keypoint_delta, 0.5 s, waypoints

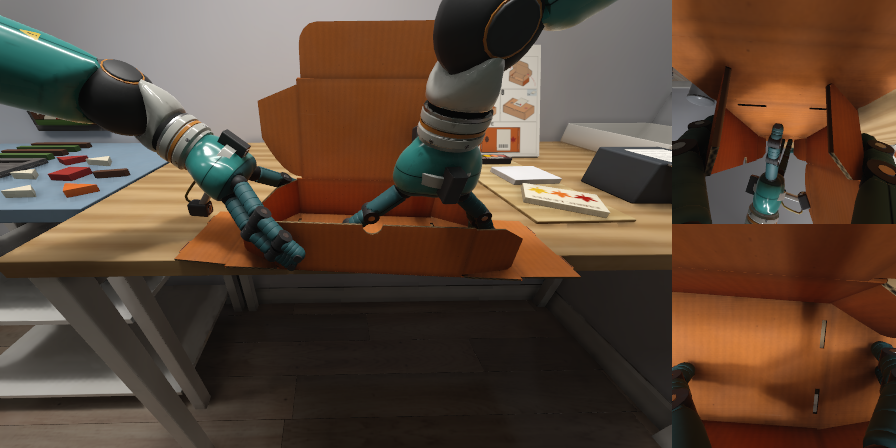R 108 197 278, 0 98 22, 100 -1 6, 126, tips 0 -96 131, 12 92 135, -12 97 132. L -45 168 282, 79 61 -5, 6 0 100, 126, tips 0 84 140, 12 -72 146, -12 -81 143. Base. Head 0 32. Camera 999, 0 53 85, 100 0 0

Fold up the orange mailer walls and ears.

R519467496490495497491511479t500502502i500502498m500497502 L502503503499500495499499504t500496502i500506502m500506502 B500500500
